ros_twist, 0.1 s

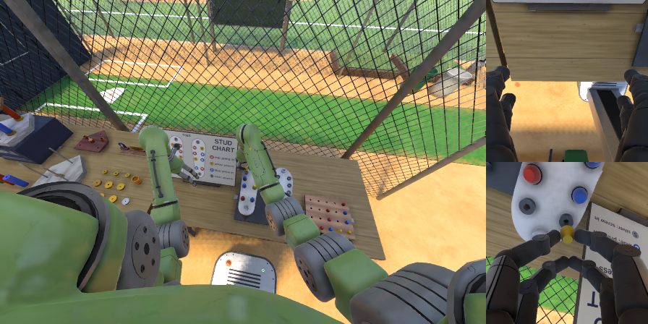R 556 82 226, 12 5 -99, -42 91 -1, 13, tips 18 -14 146, 18 16 146, -18 8 146, -18 -4 146. L 397 353 285, 0 0 -100, 0 -100 0, 126, tips 18 74 147, 18 -74 147, -18 -74 147, -18 74 147. Base. Camera 104 16 917, 56 10 -83, 18 -98 0

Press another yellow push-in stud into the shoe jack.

right_twist: {linear: {x: -0.003, y: 0.002, z: -0.008}, angular: {x: 0.00, y: 0.00, z: 0.00}}
right_gripper: {position: 0.000}
right_thumb: {thumb_x: 0.000, thumb_y: 0.000, thumb_z: 0.000}
right_index: {index_x: 0.000, index_y: 0.000, index_z: 0.000}
right_middle: {middle_x: 0.000, middle_y: 0.000, middle_z: 0.000}
right_ring: {ring_x: 0.000, ring_y: 0.000, ring_z: 0.000}
left_twist: {linear: {x: 0.000, y: 0.000, z: 0.000}, angular: {x: 0.00, y: 0.00, z: 0.00}}
left_gripper: {position: 0.126}
left_thumb: {thumb_x: 0.000, thumb_y: 0.000, thumb_z: 0.000}
left_index: {index_x: 0.000, index_y: 0.000, index_z: 0.000}
left_middle: {middle_x: 0.000, middle_y: 0.000, middle_z: 0.000}
left_ring: {ring_x: 0.000, ring_y: 0.000, ring_z: 0.000}
cmd_vel: {linear: {x: 0.000, y: 0.000}, angular: {z: 0.00}}
